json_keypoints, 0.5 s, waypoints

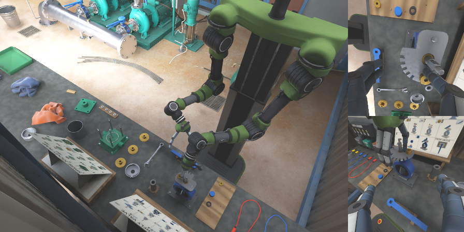R 445 -134 1047, 65 50 -57, 61 -80 0, 126, tips 0 -75 145, 12 74 147, -12 74 147. L 547 -28 1025, 0 1 -100, 100 6 0, 83, tips 0 44 146, 12 -56 147, -12 -56 147. Base. Camera 1040 207 2207, -51 -35 -79, -61 79 3
{"right": {"points": [366.1, -193.3, 1115.5, 400.3, -75.5, 1047.0, 488.7, -191.7, 1047.0], "thumb": [0.0, -75.1, 145.4], "index": [11.5, 73.8, 146.6], "middle": [-11.5, 74.1, 146.8]}, "left": {"points": [547.5, -29.0, 1145.3, 598.5, -24.5, 1025.2, 496.1, -31.0, 1025.3], "thumb": [0.0, 43.9, 146.1], "index": [11.5, -55.9, 146.6], "middle": [-11.5, -55.8, 146.7]}, "base": [0.0, 0.0, 0.000]}

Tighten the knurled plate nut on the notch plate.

{"right": {"points": [371.3, -197.9, 1112.9, 405.2, -79.7, 1044.8, 493.6, -196.0, 1043.8], "thumb": [0.0, -75.0, 145.4], "middle": [-11.5, 73.6, 146.6]}, "left": {"points": [568.0, -43.8, 1144.6, 631.9, -41.0, 1024.7, 504.1, -46.1, 1024.6], "thumb": [0.0, 66.5, 143.5], "index": [11.5, -56.2, 146.5], "middle": [-11.5, -56.4, 146.4]}, "base": [0.8, -0.9, -0.004]}
